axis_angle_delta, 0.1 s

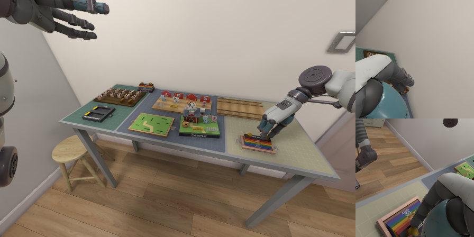R 701 -318 49, -2 -2 -100, -35 94 -1, 5, tips 21 39 153, 24 76 155, 9 54 85. L 658 299 446, 76 -62 -21, -54 -77 33, 119, tips 21 14 152, 30 -130 154, 6 -130 154. Base. Camera 250 12 454, 78 11 -62, 14 -99 0

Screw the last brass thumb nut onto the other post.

right position: -0.1 0.1 -0.1; rotation: 0.01 -0.02 -1.00 25.8; gripper: 0.0; thumb: 0.0 0.3 -0.1; index: 0.0 -0.4 -0.1; middle: 0.0 0.0 0.0
left position: 0.0 0.0 0.0; rotation: 0.32 0.20 0.93 0.1; thumb: 0.0 0.0 0.0
base: 0.0 0.0 0.0
